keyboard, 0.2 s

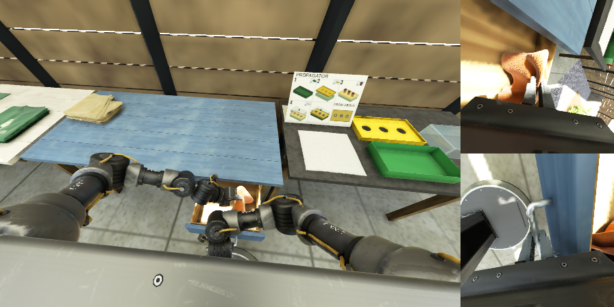R -29 803 104, 2 98 18, 11 -18 98, 12. L 38 695 278, 67 72 18, 74 -67 -9, 7. Base. Head 5 52. Camera 1510, 0 79 61, 100 0 0

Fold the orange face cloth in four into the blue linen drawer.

R> x12 L> a13 f2 w1 x4
